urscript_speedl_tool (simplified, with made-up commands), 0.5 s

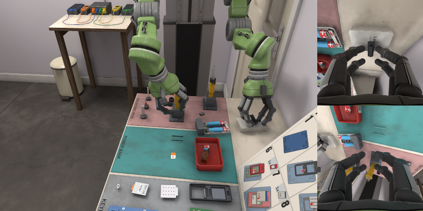R 44 508 662, 35 91 21, -94 35 3, 20, tips 18 -18 147, 18 18 146, -18 18 146, -18 -18 146. L 324 570 649, 4 94 -34, 100 -1 9, 24, tips 18 20 147, 18 -20 147, -18 -20 146, -18 20 146. Base. Camera 1440, -2 61 80, 100 3 0

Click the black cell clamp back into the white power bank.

right: speedl(in_tool([0.000, 0.000, 0.000, 0.00, 0.00, 0.00]), a=5)
right: rq_move(214)
right: set_thumb([0.000, 0.000, 0.000])
right: set_index([0.000, 0.000, 0.000])
right: set_middle([0.000, 0.000, 0.000])
right: set_ring([0.000, 0.000, 0.000])
left: speedl(in_tool([0.001, 0.000, 0.003, 0.00, 0.00, 0.00]), a=5)
left: rq_move(226)
left: set_thumb([0.000, -0.011, 0.000])
left: set_index([0.000, 0.012, 0.001])
left: set_middle([0.000, 0.008, 0.000])
left: set_ring([0.000, -0.008, 0.000])
set_base([0.000, 0.000, 0.000])
